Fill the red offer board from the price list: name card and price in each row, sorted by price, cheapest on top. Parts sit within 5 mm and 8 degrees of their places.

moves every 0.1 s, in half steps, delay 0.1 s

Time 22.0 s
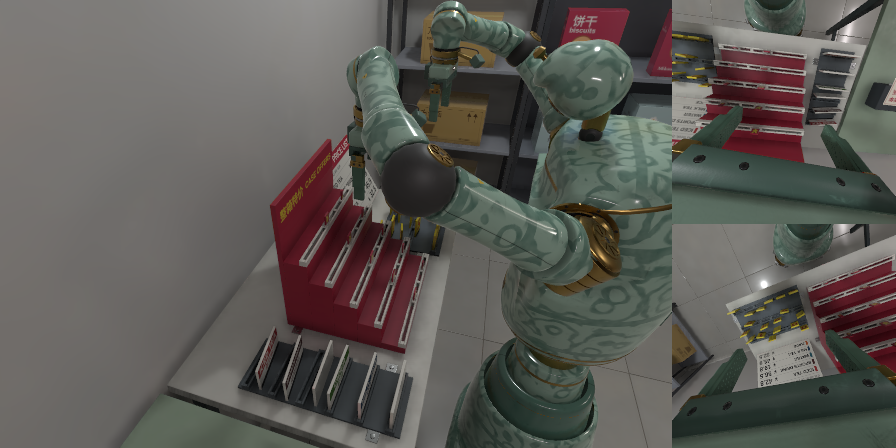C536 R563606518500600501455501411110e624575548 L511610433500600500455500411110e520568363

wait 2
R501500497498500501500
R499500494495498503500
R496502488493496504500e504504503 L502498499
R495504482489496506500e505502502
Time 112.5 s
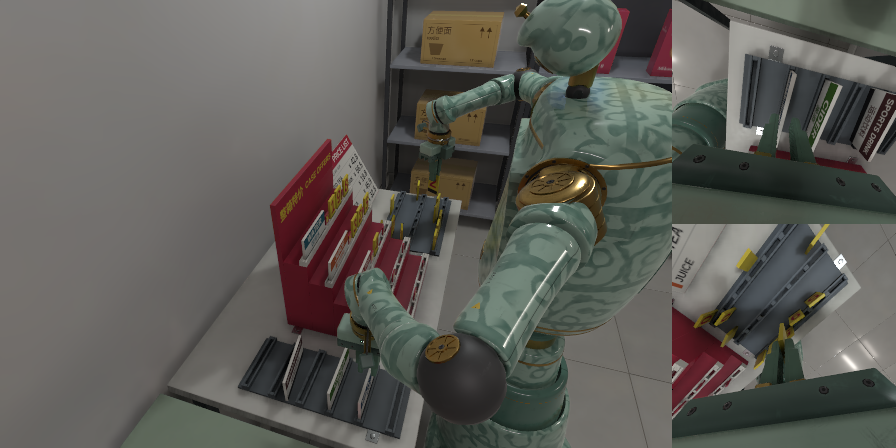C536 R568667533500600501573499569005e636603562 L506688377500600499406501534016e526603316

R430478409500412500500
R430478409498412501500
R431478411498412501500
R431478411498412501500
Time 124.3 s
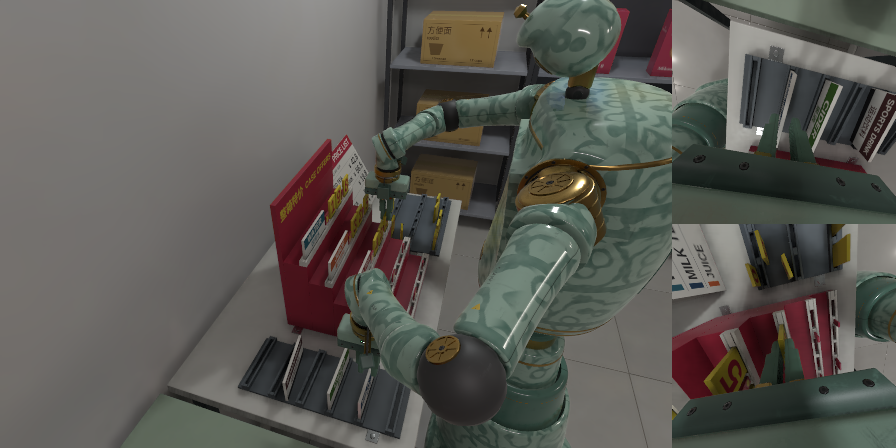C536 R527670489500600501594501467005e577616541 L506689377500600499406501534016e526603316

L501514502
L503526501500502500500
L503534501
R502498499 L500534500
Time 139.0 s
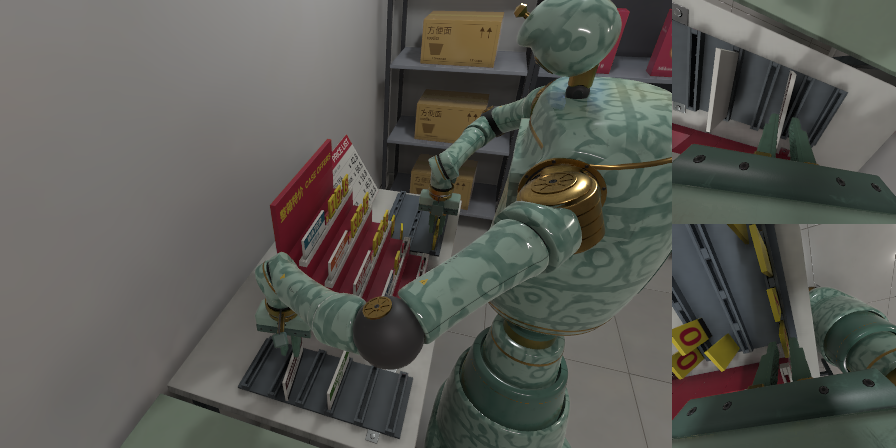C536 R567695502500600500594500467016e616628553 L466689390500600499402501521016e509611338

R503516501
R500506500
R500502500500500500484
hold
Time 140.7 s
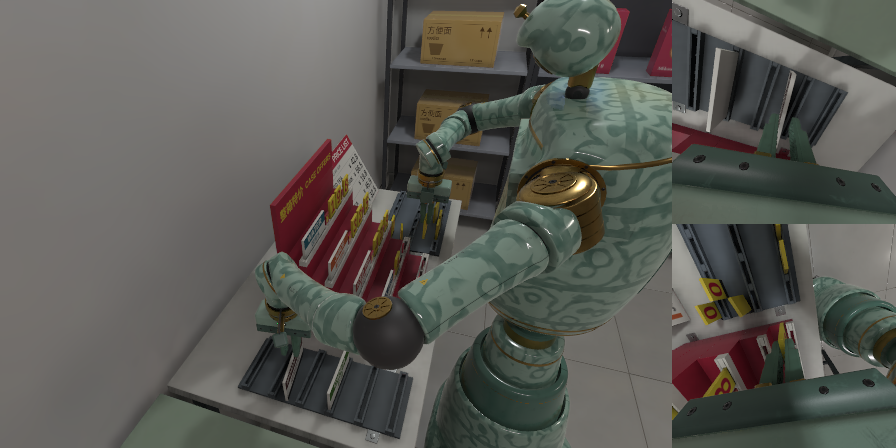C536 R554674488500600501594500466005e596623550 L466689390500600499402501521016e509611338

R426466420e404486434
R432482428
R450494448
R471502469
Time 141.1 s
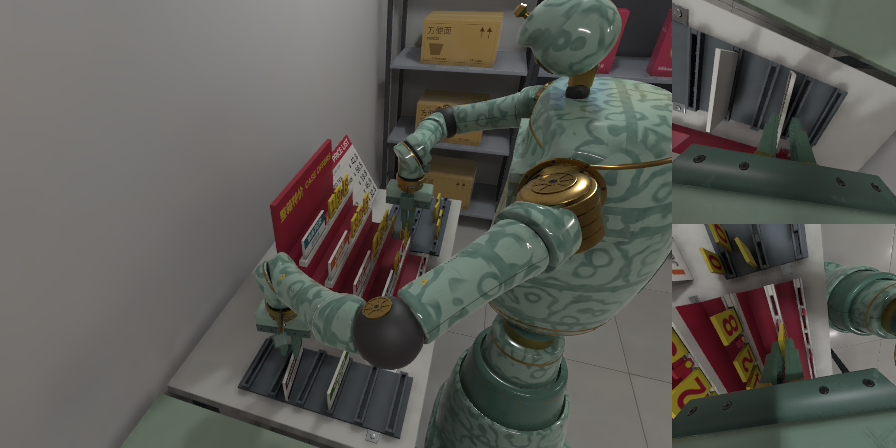C536 R538668471500600501594500466005e574619536 L466689390500600499402501521016e509610338

R489502485
hold
R500500500
hold
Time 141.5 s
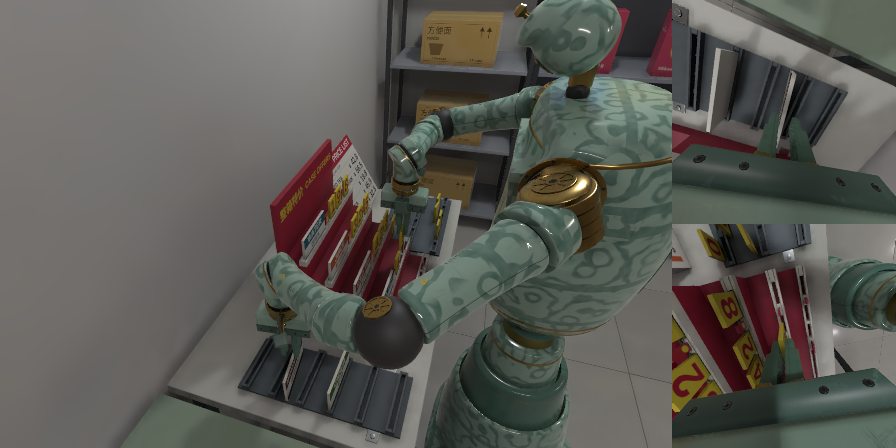C536 R535668469500600500594501466005e570620532 L466689390500600499402501521016e509611338

R501502502
R503510501
R502520499
R500536500501498502500
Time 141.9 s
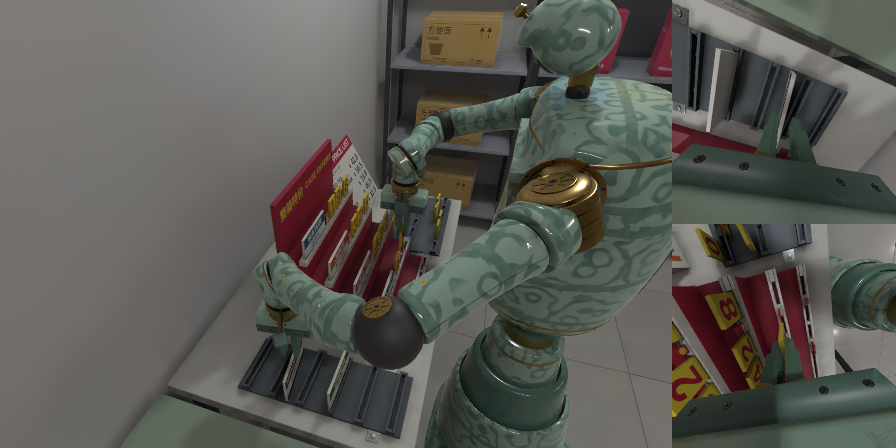C536 R535670469500600500594500466005e570620532 L466689390500600499402501521016e509611338

R500544500
R503540501500500500500
R503528501e512526492
R500522500
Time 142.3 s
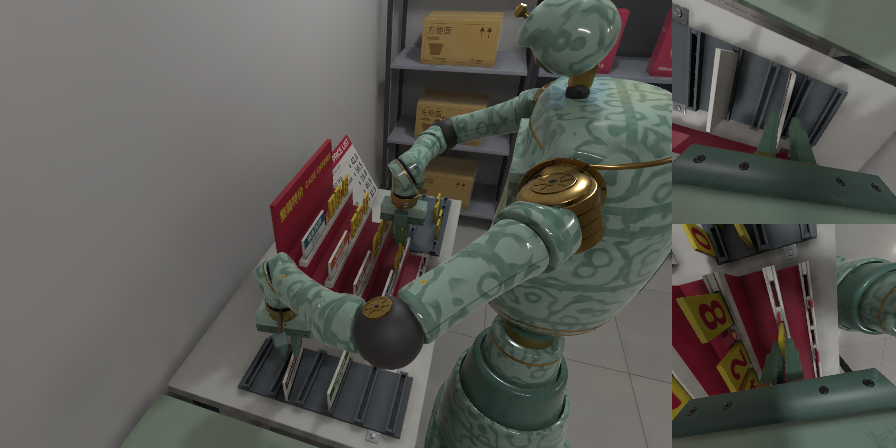C536 R536678469500600501594501467005e573626530 L466689390500600499402501521016e509611338

R500518500
R500514500
R500508500
hold
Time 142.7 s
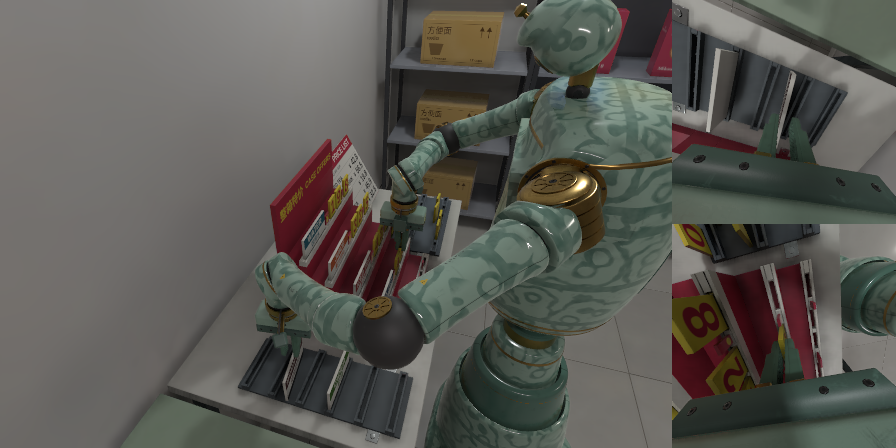C536 R535682469499600501594501467005e574630529 L466689390500600499402501521016e509610338

hold
R500500500500500500511
hold
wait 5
R502500499
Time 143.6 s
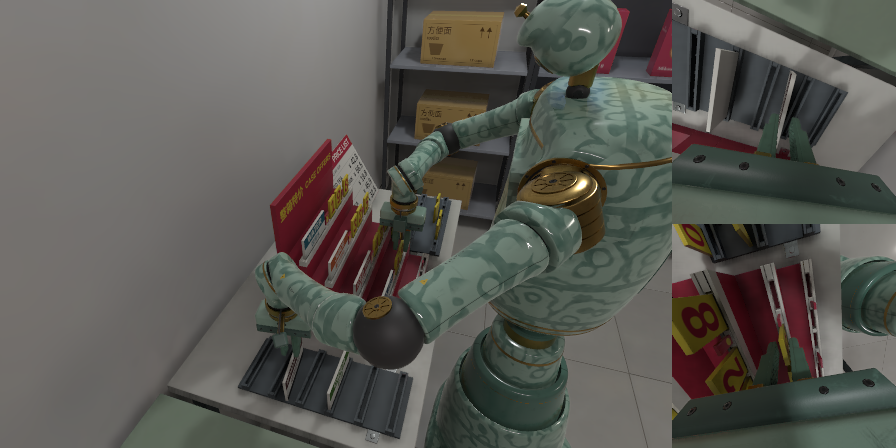C536 R535682469500600501594501467016e574630529 L466689390500600499402501521016e509610338

R502496499
R502490499
R501472502
R502446504
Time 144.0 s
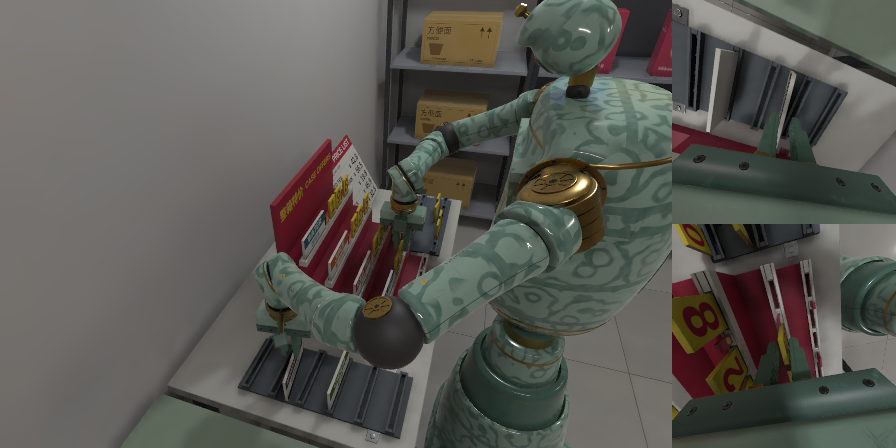C536 R535681469499600501594501467016e574630529 L466689390500600499402501521016e509610338

R509436516
R523444536500502500500
R536468560e540478554
R548498581500504500500e570502562
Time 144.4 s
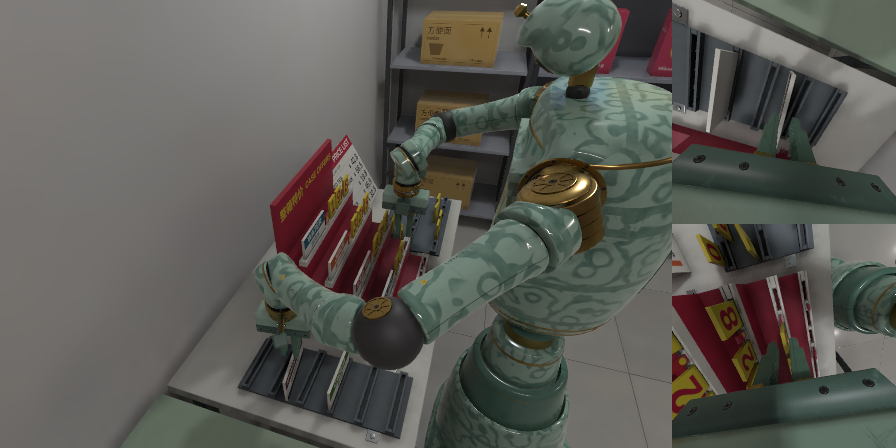C536 R537670473499600501594501466016e574621535 L466689390501600499402501521016e509610338

R554520594499506498500e593512565
R558530599
R558534599502504499500
R557534597502506499500
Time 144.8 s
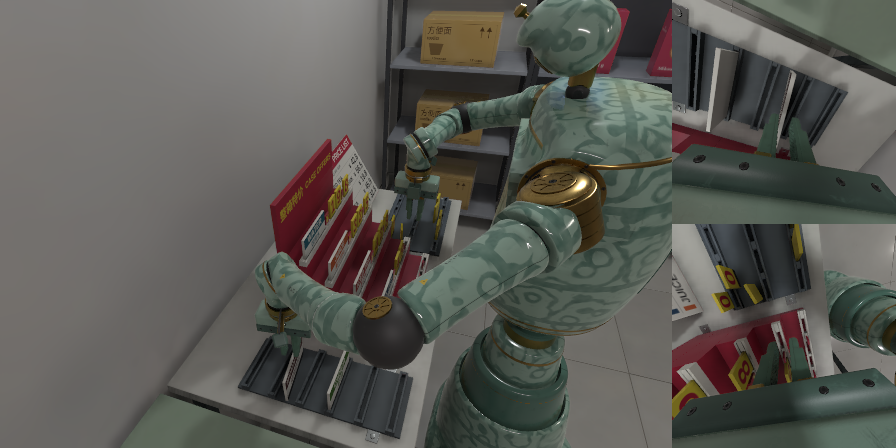C536 R548672492499600500593501463016e593622549 L466689390500600499402501521016e509610338

R556534598
R556534600500504500500
R558532599500506500500
R557532597502506499500
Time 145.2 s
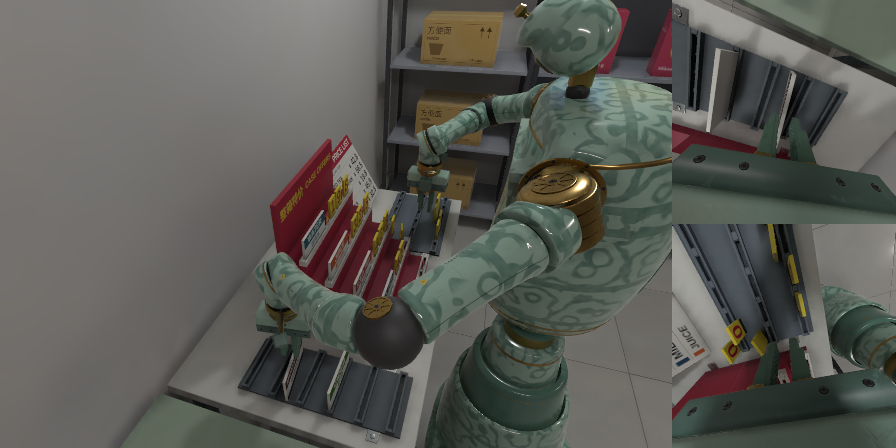C536 R561680513500600500592500460016e618620557 L466689390501600499402501521016e509611338

R554532594502504499500
R549528588500504500500
R541522569500504500500
R527514545
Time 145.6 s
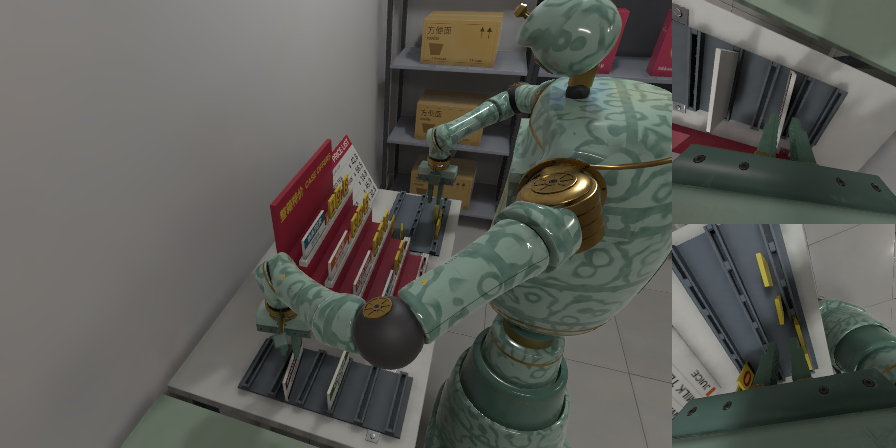C536 R573687533500600500590500457016e636612560 L466689390500600499402501521016e509611338

R513508525
R504502509
hold
hold
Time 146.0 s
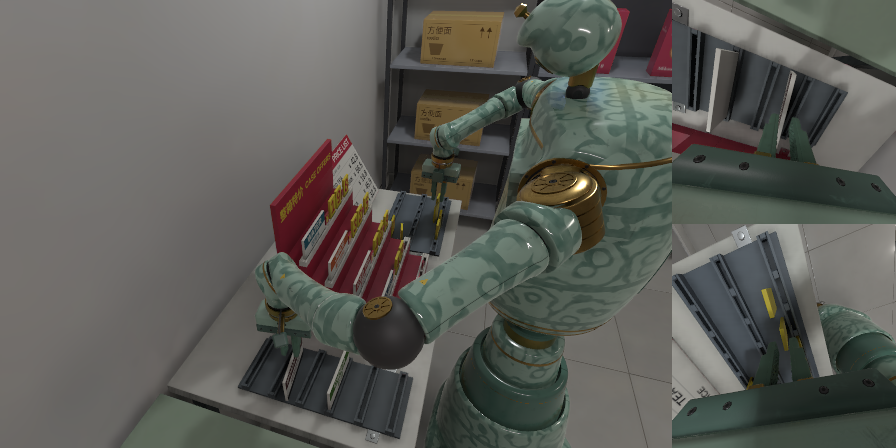C536 R576689540500600500590500456016e641609560 L466689390500600499402501521016e509611338

R502514499501504502500
R501528497
R499534498500504500500
R500534500
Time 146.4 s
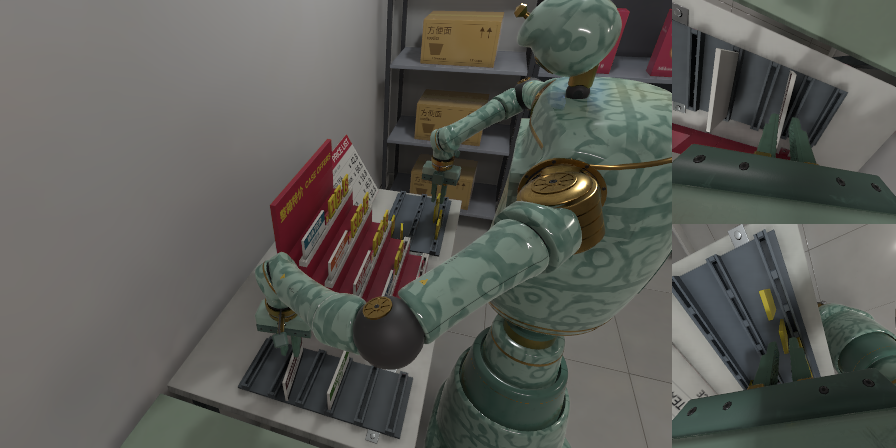C536 R576692540500600501589501455016e641610560 L466689390500600499402501521016e509611338

R500526500
R502516499
R502508499
R500502500500500500484
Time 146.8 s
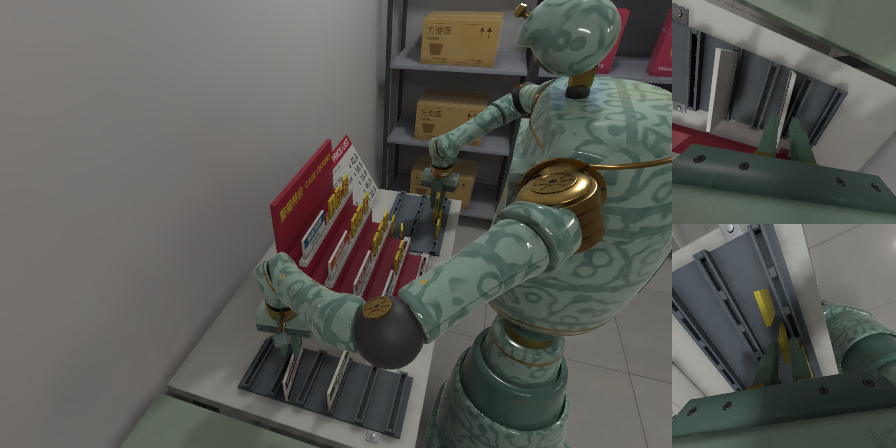C536 R576697540500600501589500454016e639613559 L466689390500600499402501521016e509611338

R500500500
hold
hold
hold
R500494500
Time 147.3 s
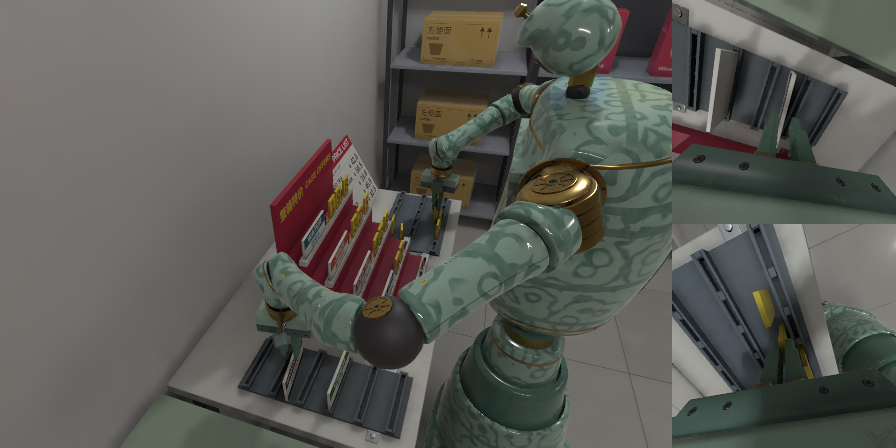C536 R576698540500600501589500454005e639613559 L466689390500600499402501521016e509611338

R500484500
R499462498500498500500
R499442494500492500500
R493436485500476500500
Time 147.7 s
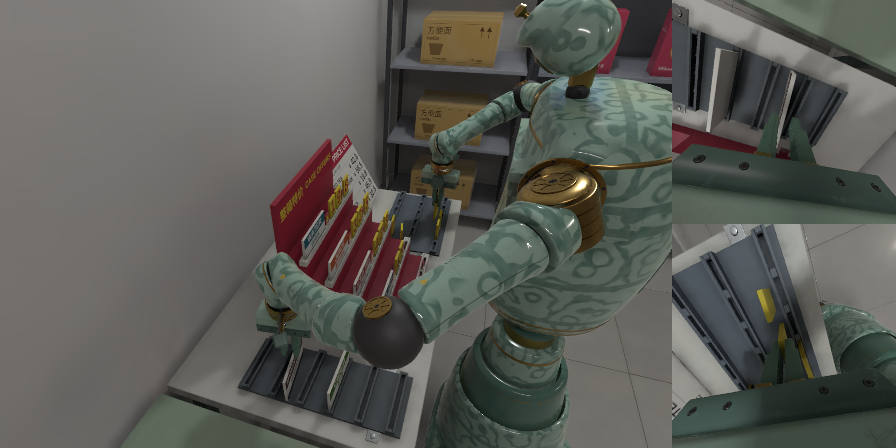C536 R576692539500600501589500455005e640611559 L466689390500600499402501521016e509611338

R484442474500458500500
R475458461500436500500
R469474451500418500500
R467484447500412500500
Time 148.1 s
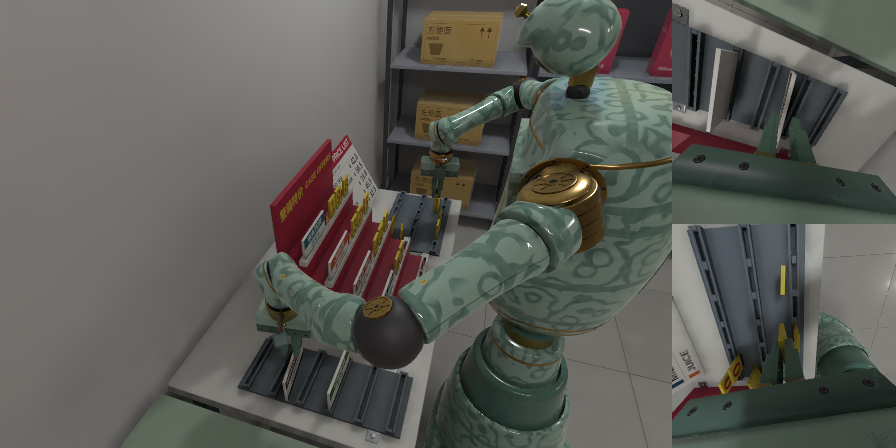C536 R572682533500600501600500491005e638609560 L466689390500600499402501521016e509611338

R467486447500410500500
R466486445500410500500
R468484444500410500500
R467484447500410500500
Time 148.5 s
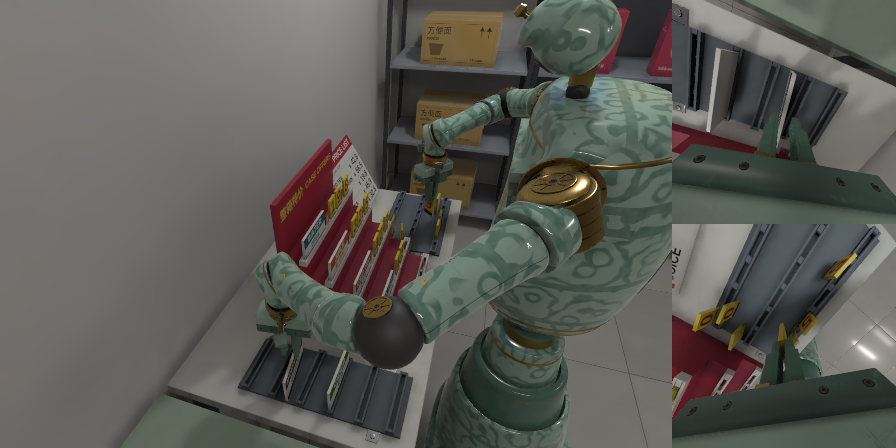C536 R565678521500600501583500556005e627616559 L466689390500600499402501521016e509611338

R467486447498410501500
R467486447498412501500
R469484446500412500500
R468484444500410500500
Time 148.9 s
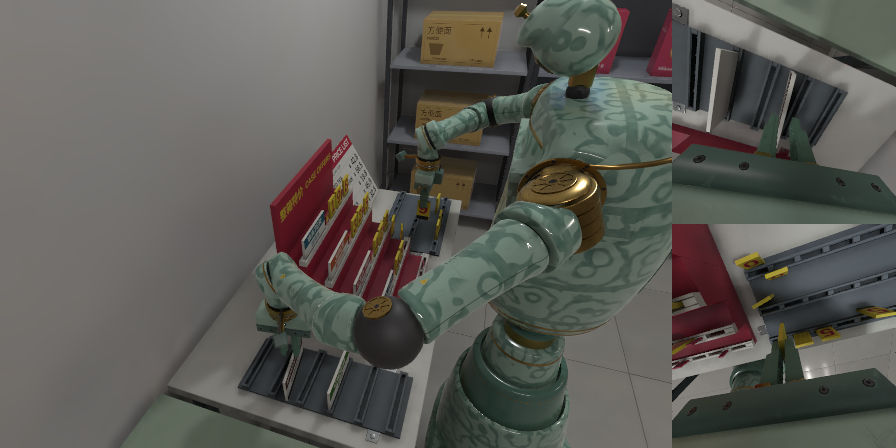C536 R557675510500600500530500595005e615621557 L466689390500600499402501521016e509611338

R466484445500410500500
R467486447500410500500
R467484447498410501500
R469484446498410501500
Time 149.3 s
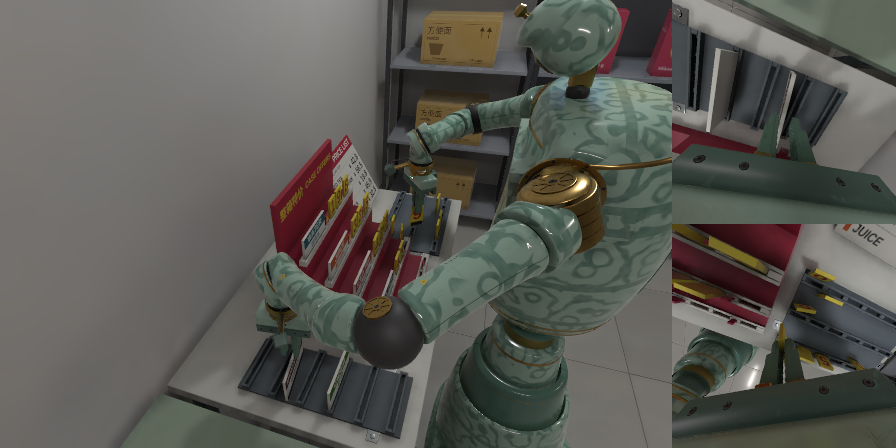C536 R550672498500600501463499593005e600624551 L466689390500600499402501521016e509611338

R467484447501412502500
R470486450501416502500e449518460
R473488455498426501500
R481494469498448501500
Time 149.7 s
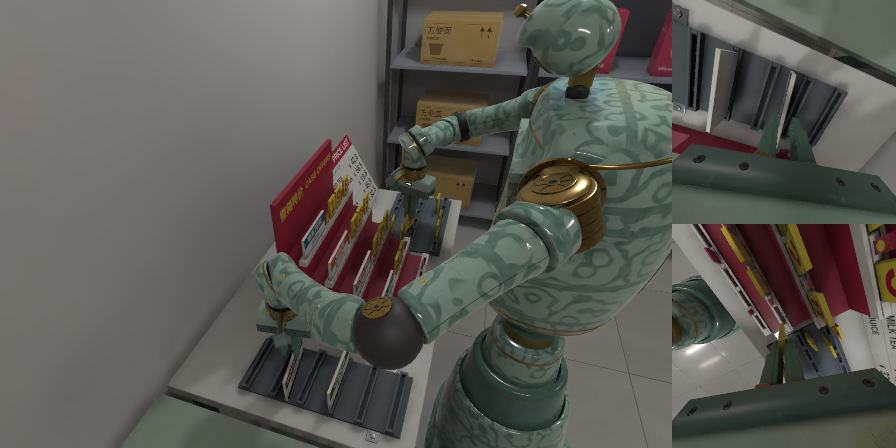C536 R543669487500600501415499552005e588627544 L466689390500600499402501521016e509611338

R490496483500470500500
R497498493500488500500
hold
R500498500500500500500
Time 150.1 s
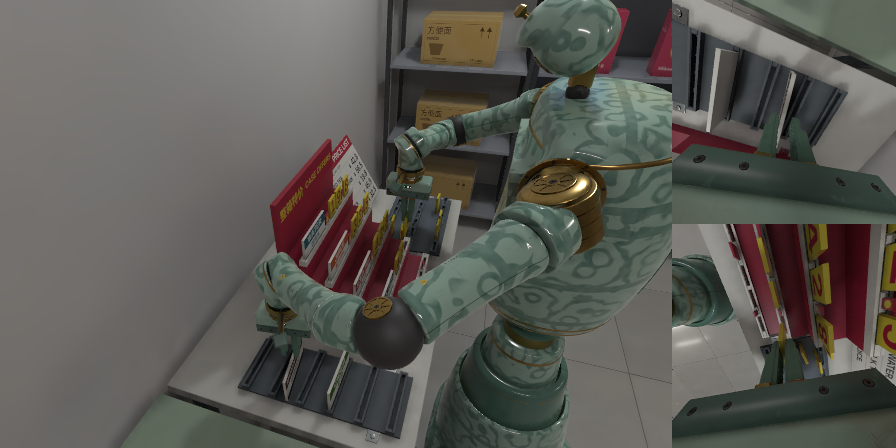C536 R541669484500600501406499534005e584628540 L466689390500600499402501521016e509611338

hold
R502502499
R502510499
R502520499
R502534499
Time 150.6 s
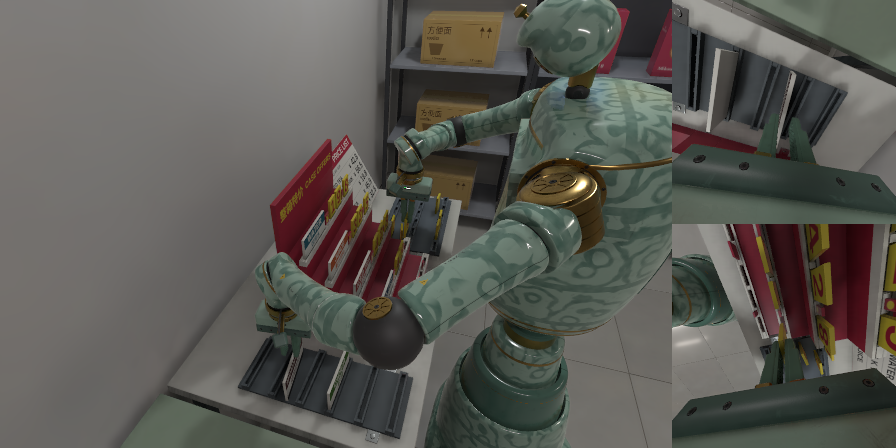C536 R541670484500600501406500534005e584629539 L466689390500600499402501521016e509611338

R501542497
R501538497
R502530499
R500522500
